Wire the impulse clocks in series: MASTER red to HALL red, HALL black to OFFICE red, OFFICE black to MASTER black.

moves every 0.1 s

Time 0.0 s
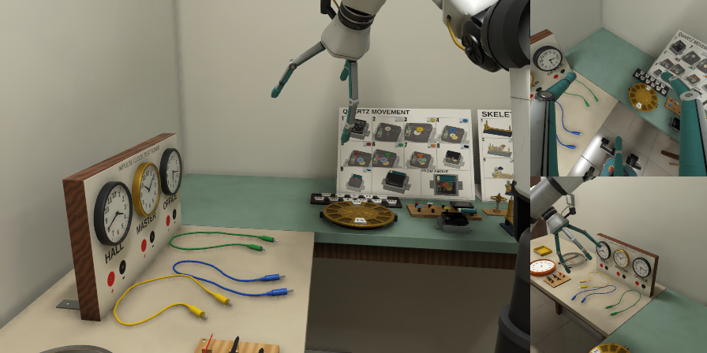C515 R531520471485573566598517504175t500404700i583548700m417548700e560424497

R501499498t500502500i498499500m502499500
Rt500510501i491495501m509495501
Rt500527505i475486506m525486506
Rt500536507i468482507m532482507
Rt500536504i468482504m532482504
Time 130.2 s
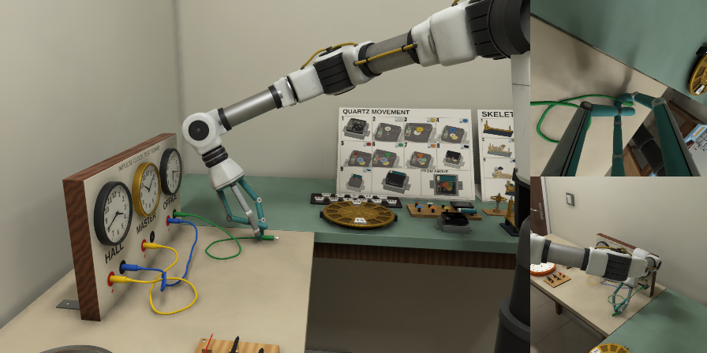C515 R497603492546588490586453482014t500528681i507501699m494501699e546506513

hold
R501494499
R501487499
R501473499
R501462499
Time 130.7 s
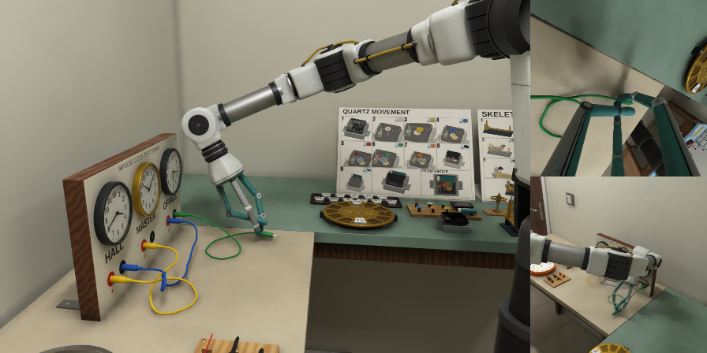C515 R497599492546588490586453482014t500528681i507501698m494501698e547504514

R501460499e504482507
R501466499
R502478499
hold
hold
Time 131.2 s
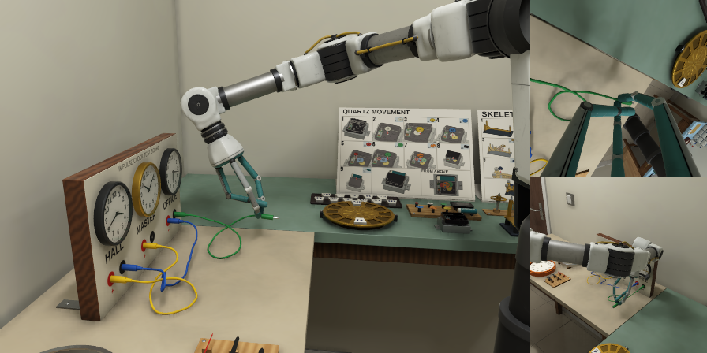C515 R497589492546588490586453482014t500528681i507501698m494501698e548499516

R501497499
hold
hold
R501498497500497500500
R501497496500493500500
R500495492500486500500
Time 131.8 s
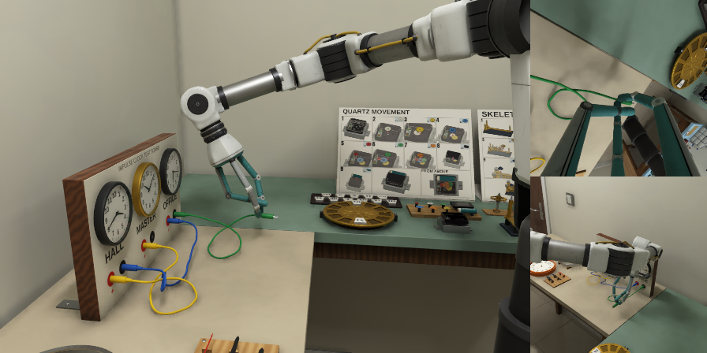C515 R497588492546588492587453486014t500528681i507501698m494501698e548499516

R500494489500480500500
R499493486500473500500
R499493483500469500500
R499492482500466500500
R499492481500464500500
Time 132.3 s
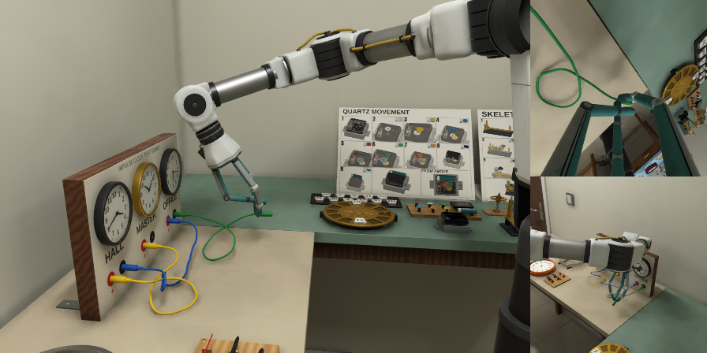C515 R496586487546588510586453519014t500528681i507501698m494501698e543497513

R498492481500464500500
R498492481500464500500
R498493481500464500500
R498493481500464500500
R497493481500464500500
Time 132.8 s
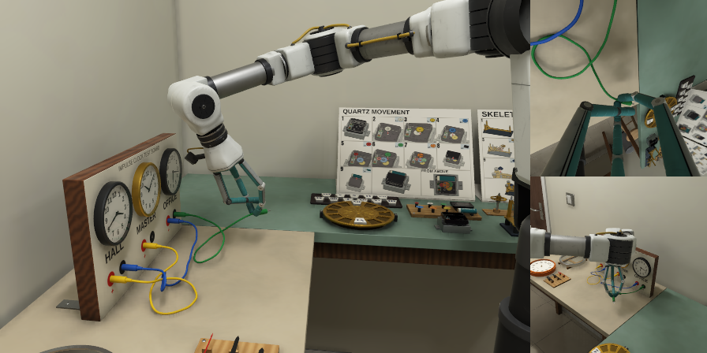C515 R494584482536588530566453558014t500528681i507501698m494501698e539495510

R496493482500464500500e492490494
R496494482500464500500
R496494483500464500500
R496495483501464500500
R495496483501464500500
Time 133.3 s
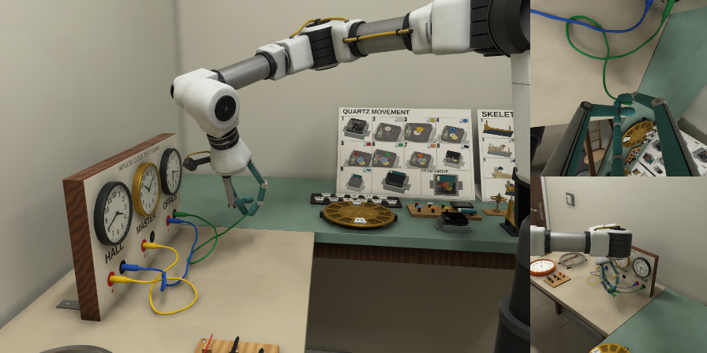C515 R491582476517588544531453583014t500528681i507501698m494500698e536491507

R494496484501464500500
R494497485501464500500
R493497486501464500500
R493497487501464500500
R492498488501464500500
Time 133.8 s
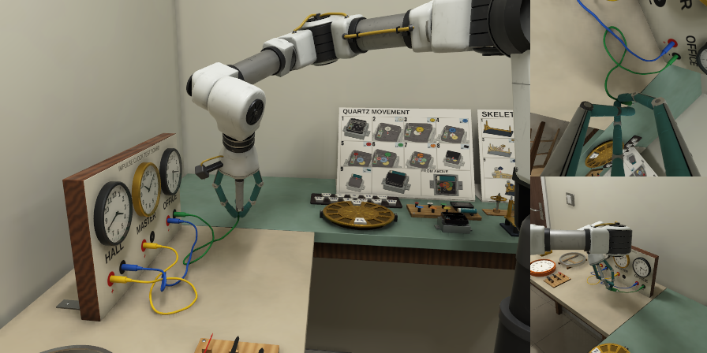C515 R487581472496588548492452587014t500528681i507501698m494500698e535488507

R491498488501464501500
R490499489501464501500
R490500490501464501500
R490501492501464501500e515490513
R488501492501464501500e517491515
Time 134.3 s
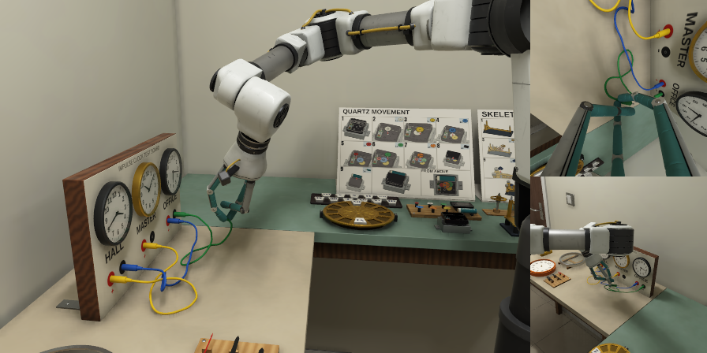C515 R481582467470587540448450570014t500528681i507501698m494500698e539486511

R487501494501464501500
R486503494501464501500
R482504495500464501500
R478506495500464502500
R472509496500466502500
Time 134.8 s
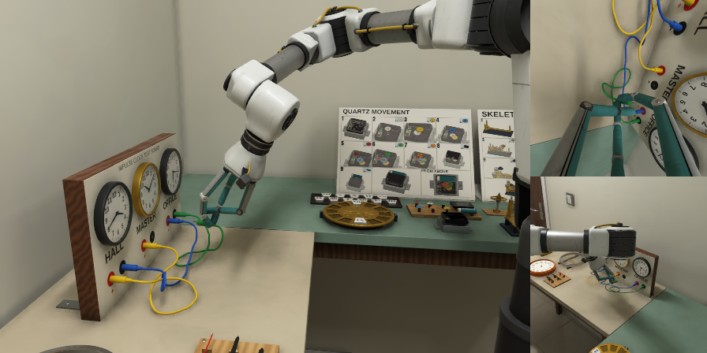C515 R472584464454586522422449537014t500528681i507501698m494500698e547484517

R469511497500469502500
R467513497500476501500
R467514498500484501500
R472512498500491500500
R479509499
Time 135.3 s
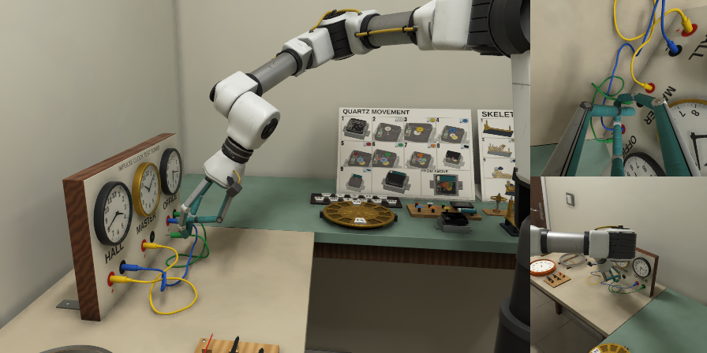C515 R459589463449586509416448515014t500528681i506501698m494500698e547485517

hold
R495502499500499501500
R499500499
hold
hold
hold
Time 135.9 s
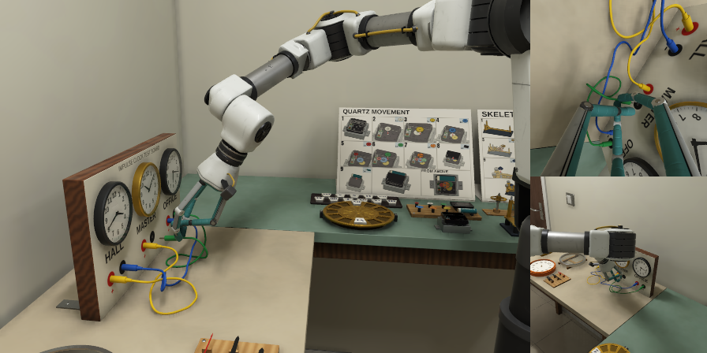C515 R457591463449585508416448514014t500528681i506501698m494500698e546486516

R500499499501500501500
R498499499501499503500
R496500500501499506500
R494500500501498508500
R494500500
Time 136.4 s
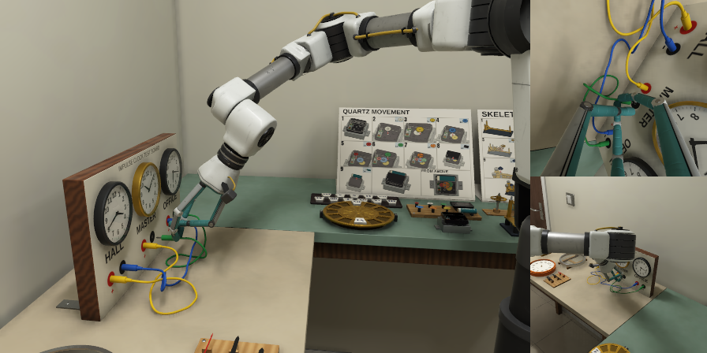C515 R455591463444582508419443512014t500528681i506501698m494500698e546487516

R495499500e500500500
R495499500e499497500
R496499500500500501500
R497498499500500501500
hold
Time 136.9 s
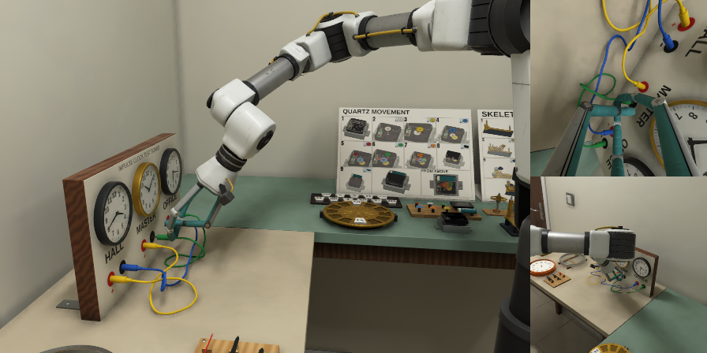C515 R453591463442581508420441511014t500528681i507501698m494500698e545486516

hold
hold
R499498499
R497498499
R495498500
R494498500
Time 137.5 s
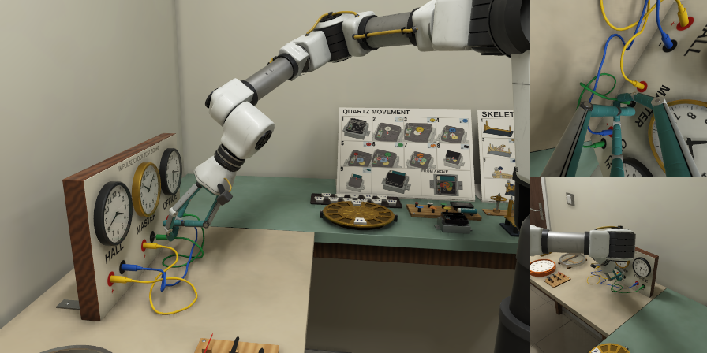C515 R452591463442581508420441511014t500528681i506499698m494499698e545486516

R493498500
R493497500
R492497501
R493497501
hold
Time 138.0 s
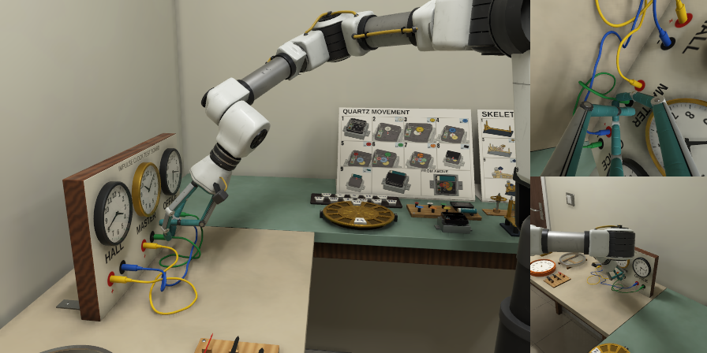C515 R450590464442581508420441511016t500528681i507497697m494496697e544486515

R496498500
R500499499
R503499499
R504499499
hold
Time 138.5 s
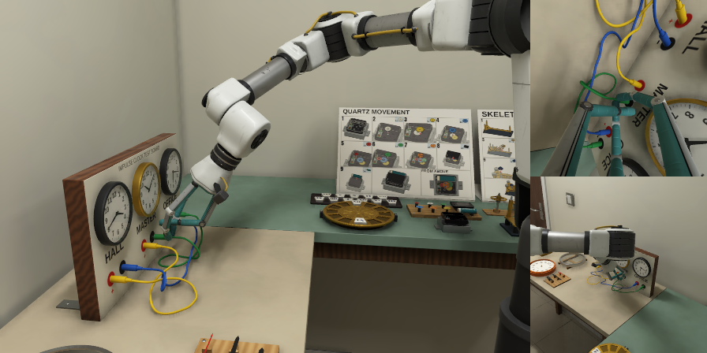C515 R450590464442581508420441511015t500528681i506497697m494497697e544486515

hold
hold
hold
R501499499i511506499m489506499
Ri509505497m491505497
Ri509504497m491504497
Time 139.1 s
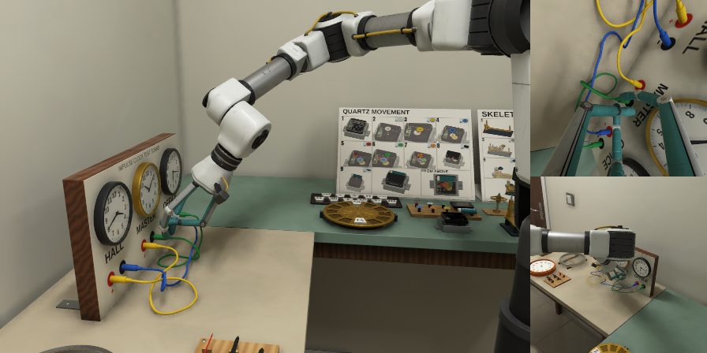C515 R450590464441581508420441511024t500528681i513502695m487502695e544486515

Ri510507502m490507502
Ri504506504m496506504
Ri501505504m499506504
Ri498502502
Rm501501501
hold
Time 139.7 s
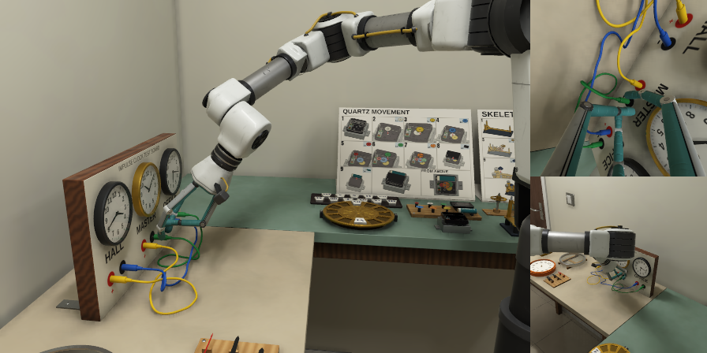C515 R450590464441581508420441511033t500528681i518510699m482510699e544486515

hold
R504502499501500505500
R507505498502501509500
R508507498502501512500
R506506498502501512500
R504503498501500509500
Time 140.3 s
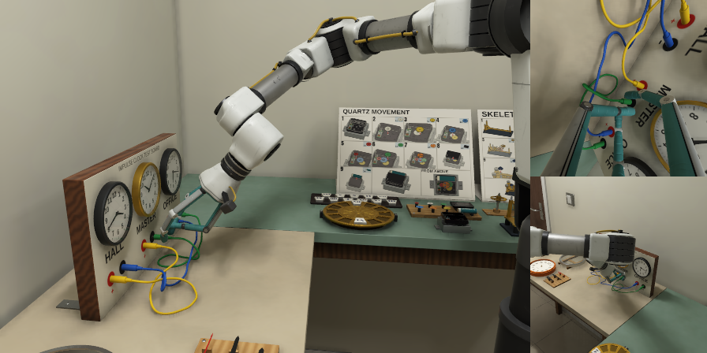C515 R451592464434574510427433511033t500528681i518510699m482510699e546490516

hold
hold
R501499499
hold
hold
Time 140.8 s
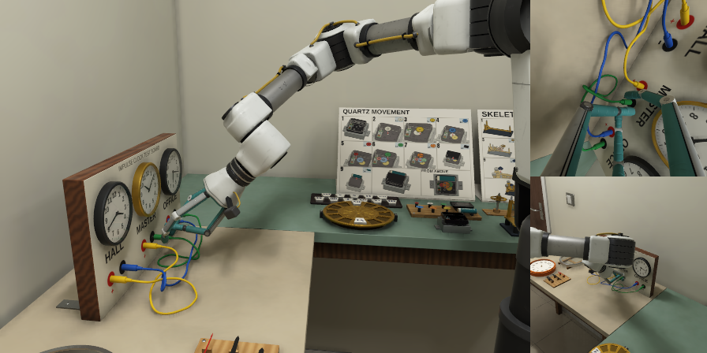C515 R452592464430571510430430510033t500528681i518510699m482510699e547491517

Rt500490506i493496499m508496499
hold
Rt500490506i493496499m507496499
Rt500493505i493496499m507496499
Ri493496499m507496499
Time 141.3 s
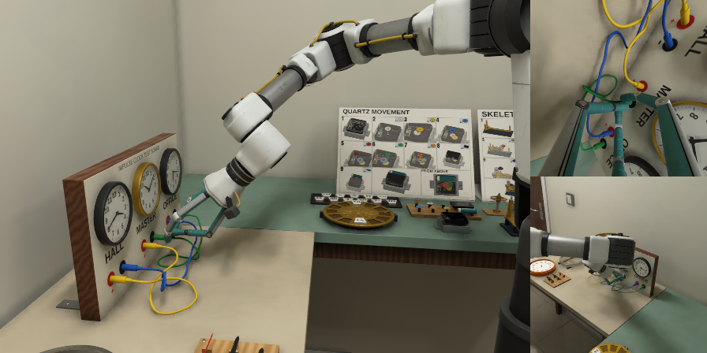C515 R452592464430571510430430510010t500514690i509504698m492504698e547491517

Ri493496498m507496498
Ri491497498m509496497
Ri489497496m511496496
Ri488498496m511498496
Ri488499496m512499496
Ri487500496m513500496
Ri487501496m513501496
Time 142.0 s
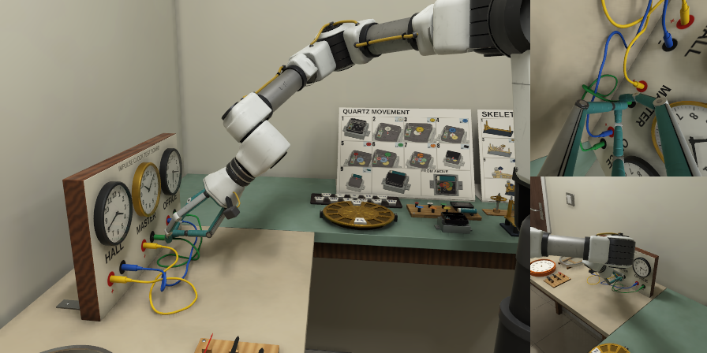C515 R452592464430571510430430510007t500513691i507503698m493503698e547491517

hold
hold
R497498499
R494496499
R491495500
R488494500
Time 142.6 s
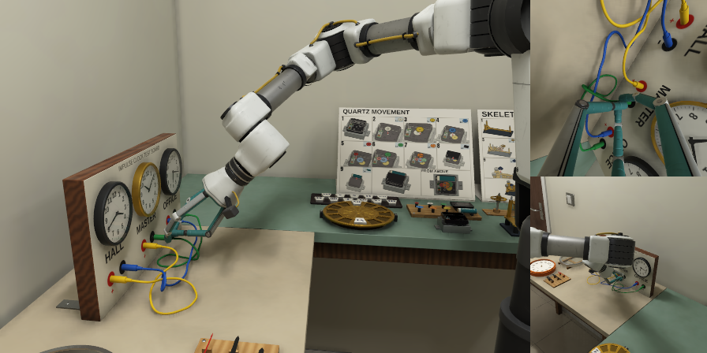C515 R451592463431571510429430510006t500513691i507502698m493502698e546491516

R486495501i488503497m512503497
R485494501i488505497m512505497
R484494501
R483494502
R486494501
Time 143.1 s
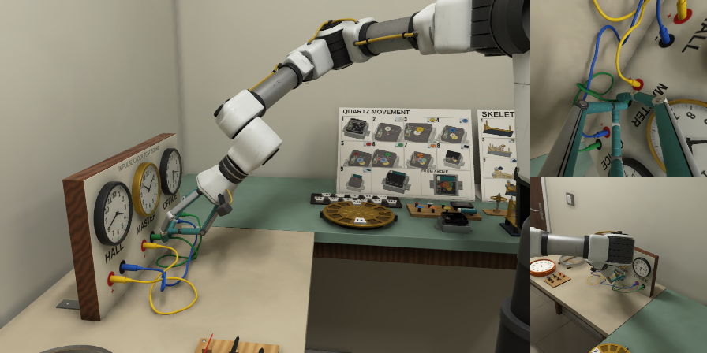C515 R448591464431572510429431510007t500513691i507497696m492497696e545491515

hold
hold
hold
hold
R495497500
R499498499
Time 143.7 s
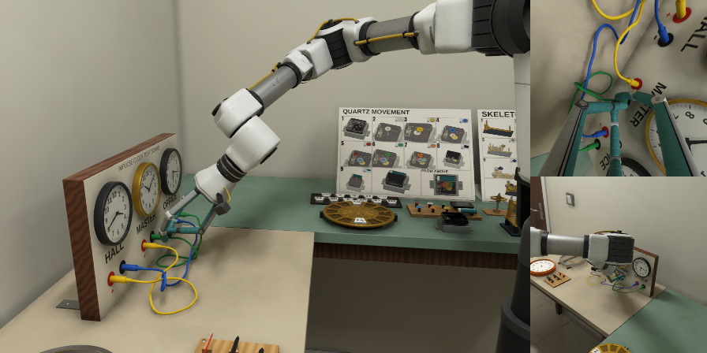C515 R447591464431572510429431510008t500513691i507495695m492495695e545490515

R504500499
R507501498
R509501498
R509501497
R507500498
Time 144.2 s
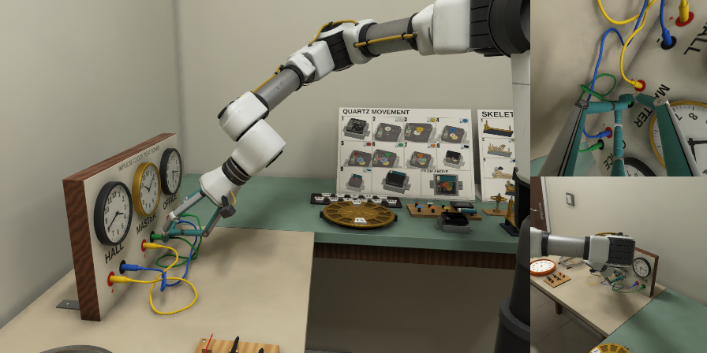C515 R450592464431571510429430510007t500513691i507504698m492504698e546492516

Ri487500496m513500496
Ri487498495m513498495
Ri487497495m513497495
hold
hold
Rt500514491i515509500m487507500
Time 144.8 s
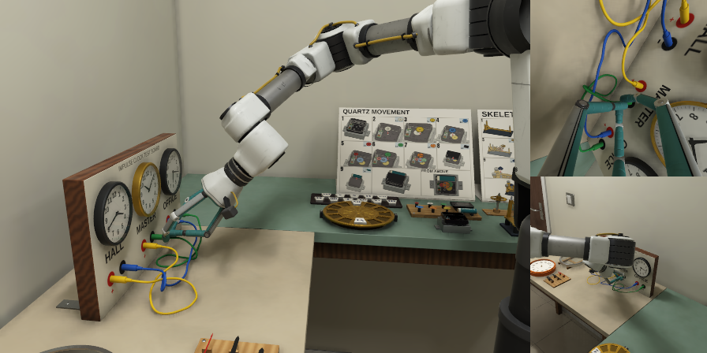C515 R450592464430571510430430510009t500514690i507506698m492506698e547492516

Ri515509498m484509499
Ri514508498m484509499
R501498499t500503498i505502501m494503501
Ri498497502m503498501
Ri496496503m506496502
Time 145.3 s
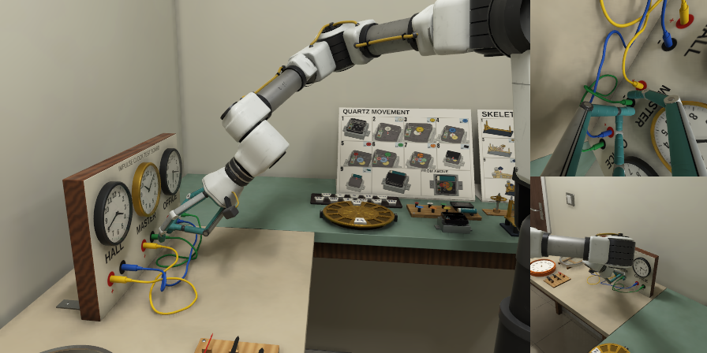C515 R451592463430571510430430510038t500528681i520513699m479513699e547492516

Rm505496501
hold
Ri499499500
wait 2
R506488498e504494503
R511477498e509488507
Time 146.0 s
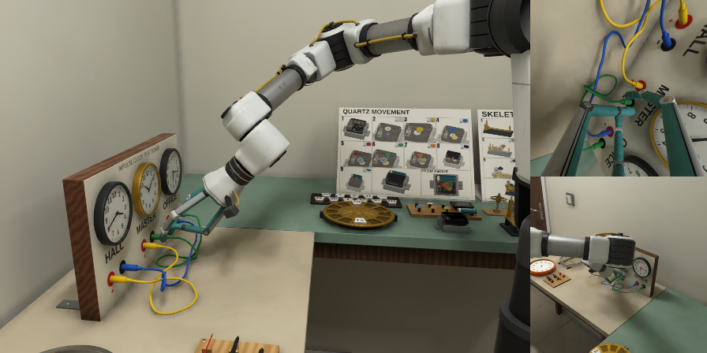C515 R451591463430571510430430510032t500528681i518510700m483510699e547491517

R517469497
R521469496
R516477496
hold
R504494498
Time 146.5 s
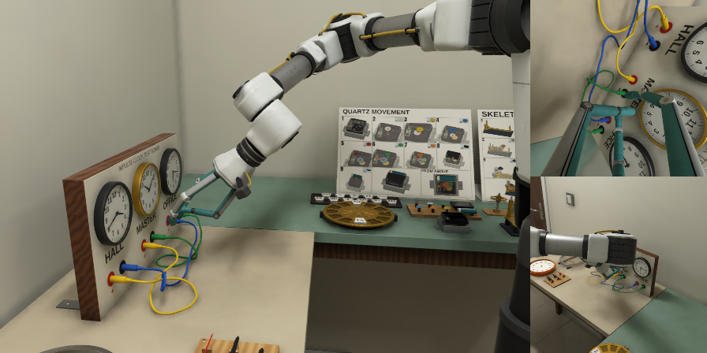C515 R457582462430571510430430510032t500528681i518510700m483510699e551487520

hold
hold
R506491497t500467516i495497500m505497500
R511483494t500452518i499500500m499500500
R520473487t500454513i506503500m494503500
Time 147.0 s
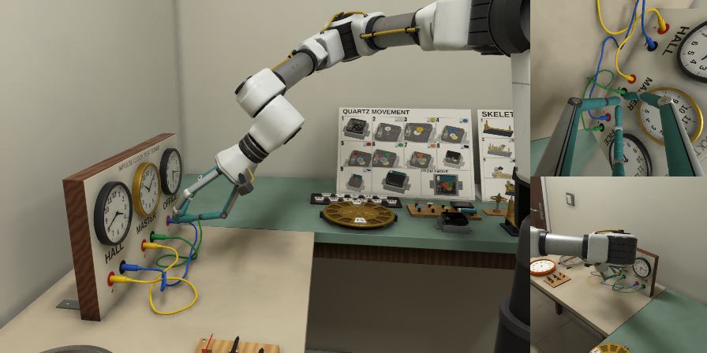C515 R459579462430571510430430510019t500489698i515509700m484509699e552486521

R528467480500500499500t500471504i512507500m488507500
R534467473t500481501i515508500m486509500
R536470468t500483500i515509500m485509500
R534474466t500483500i515509500m485509500
R531479468t500483500i515509500m484509500
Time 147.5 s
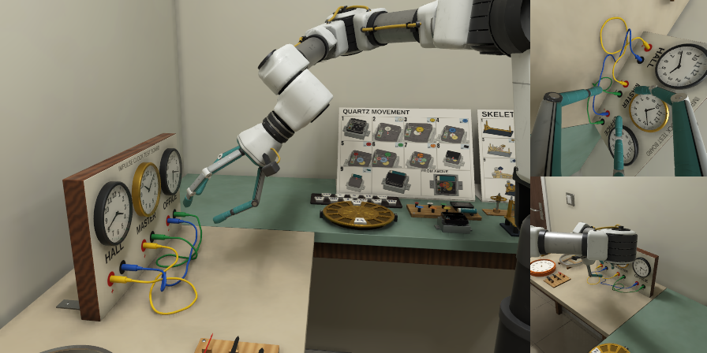C515 R471568451431572510429430510076t500455700i538522700m462522700e553483521

R524485474t500483500i515509500m484509500e489493492
R518490481t500483500i516509500m485509500e492494495
R511494489t500483500i516509500m485508500e496495498
Rt500484500i515509500m485508500e501499501
Rt500484500i515508500m485509500
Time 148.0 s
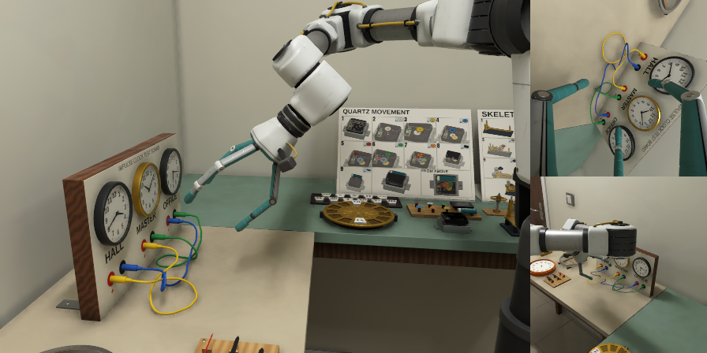C515 R477565445431572510429430510133t500427700i563537700m437536700e549481518

Rt500484499i515508499m485509499
Rt500483499i515508499m485509499
Rt500485500i513508500m487507500
Ri508505500
hold
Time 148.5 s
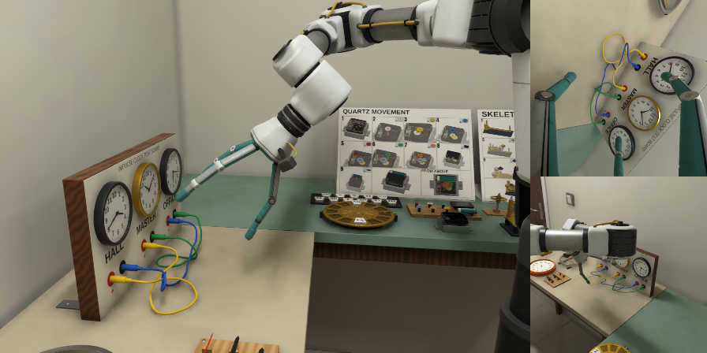C515 R477565445431572510429430510175t500404700i584548700m417548700e549481518

hold
hold
hold
hold
hold
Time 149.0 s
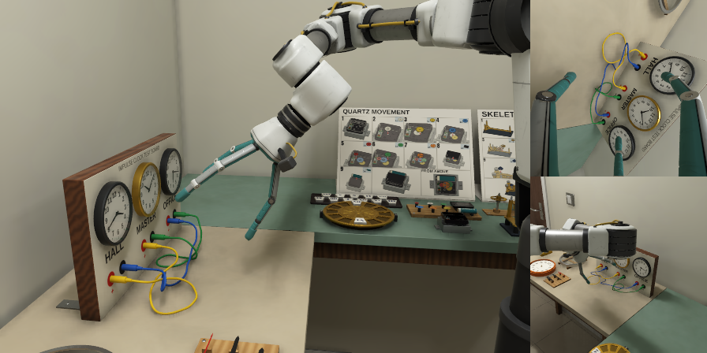C515 R477565445431572510429430510175t500403700i584548700m417548700e549481518

hold
hold
hold
hold
hold
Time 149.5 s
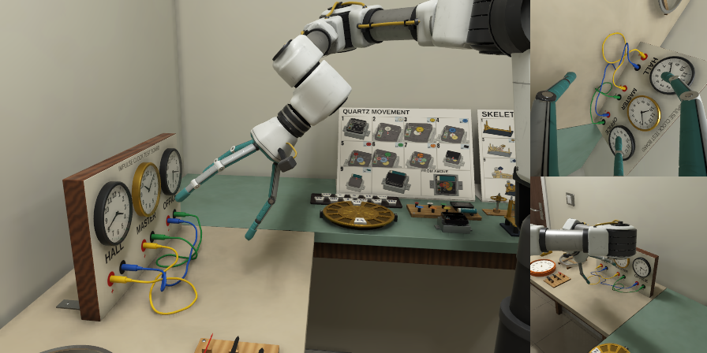C515 R477565445431572510429430510175t500403700i584548700m417548700e549481518

done
